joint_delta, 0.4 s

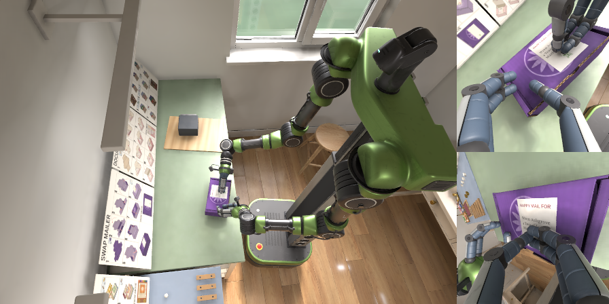R joints 0 1 70 82 -82 70, 453 -22 72, 8 64 -77, -3 -77 -64, 0, tips 0 -8 145, 12 0 145, -12 0 145. L joints -4 -16 93 47 -74 6, 437 69 71, 68 -41 -61, -70 -62 -37, 20, tips 0 3 143, 12 -34 147, -12 -34 146. Torso joints 777. Base. Camera 488 547 1387, -4 -53 -85, -100 -2 6

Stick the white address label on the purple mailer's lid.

R516493498498485495501t500502499i500504501m500503501 L500502496498501502502t500502501i500500500m500500500 B500500500
